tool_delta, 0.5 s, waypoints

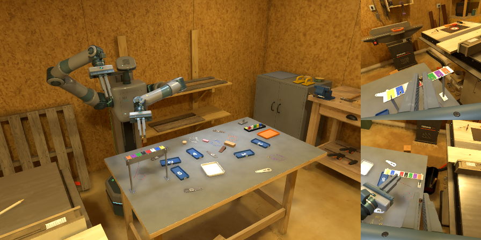R -404 417 1338, 30 82 -50, -86 0 -51, 9. L -228 633 1277, 17 41 -90, -98 0 -18, 9. Base. Camera 909, -1 39 92, 100 3 0

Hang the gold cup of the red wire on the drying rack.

R500500500500500500497 L460499520500500500497 B500500500
